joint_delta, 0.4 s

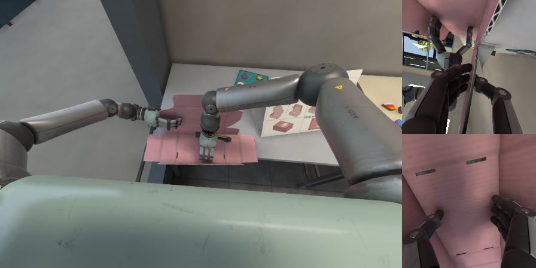R joints 79 9 -114 93 -65 -8 -3, 411 -4 23, -7 1 -100, -100 6 7, 92, tips 0 -59 144, 23 51 147, 0 51 147, -23 51 147. L joints 48 55 -82 82 -25 55 -48, 491 138 137, -2 -98 -18, 99 1 -15, 0, tips 0 10 144, 23 -2 144, 0 -4 146, -23 -6 147. Torso joints 798. Base. Head 4 62. Camera 115 7 726, 47 3 -88, 7 -100 0

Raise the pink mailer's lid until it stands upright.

R523576485570542481432475t500516501i500488500m500489500r500487500 L496496495498495487505500t500475485i500506497m500513494r500516493 T499 B500500500 E500500
